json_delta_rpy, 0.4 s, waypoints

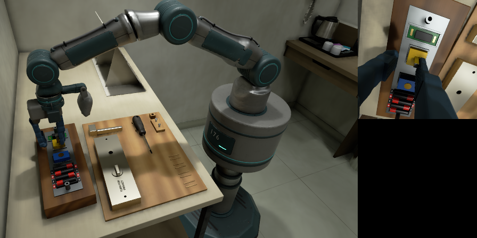R 736 -195 83, 0 1 -100, -98 21 0, 36. Base. Camera 881 483 658, -56 -58 -59, -77 63 11

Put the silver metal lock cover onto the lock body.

{"arm": {"position": {"x": -1.0, "y": 0.1, "z": 17.5}, "rotation": {"roll": -0.3, "pitch": -0.3, "yaw": 0.0}, "grip": 0.94}, "base": {"forward": 0.0, "left": 0.1, "turn_left": 0.0}}
